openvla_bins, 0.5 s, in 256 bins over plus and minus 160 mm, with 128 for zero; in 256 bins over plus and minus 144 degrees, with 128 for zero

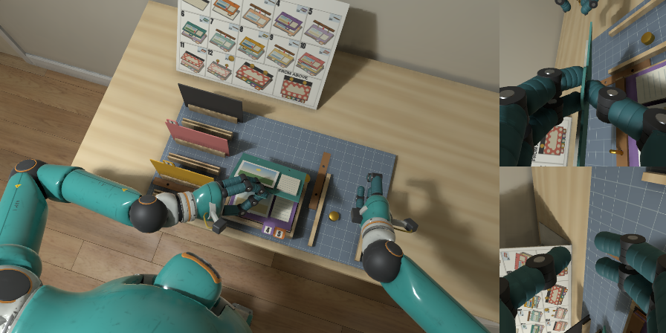R 265 43 902, 14 -52 84, -10 84 53, 18, tips 0 -18 145, 12 17 146, -12 18 147. L 21 56 862, 91 -15 38, -13 78 61, 0, tips 0 8 144, 12 -5 146, -12 -5 146. Base. Camera 1839, 0 -30 -95

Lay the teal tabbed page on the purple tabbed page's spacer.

128 128 128 128 128 128 37 128 128 128 128 128 128 128 128 128 123 163 155 145 133 125 0 128 128 128 128 128 128 128 128 128 128 128 128
